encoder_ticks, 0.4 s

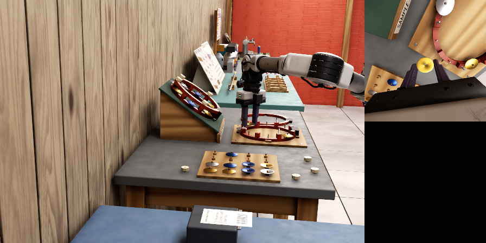R joints -49 108 87 113 73 85 -15, 682 -70 90, 1 0 -100, -75 -66 0, 41. Torso joints 560. Base. Camera 798 1612 490, 8 -97 -23, -100 -9 1
1487,3274,3043,3334,2878,3018,1882,41,560,0,0,2048

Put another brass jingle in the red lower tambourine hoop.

1587,3255,3076,3322,2906,2998,1800,36,561,0,0,2048
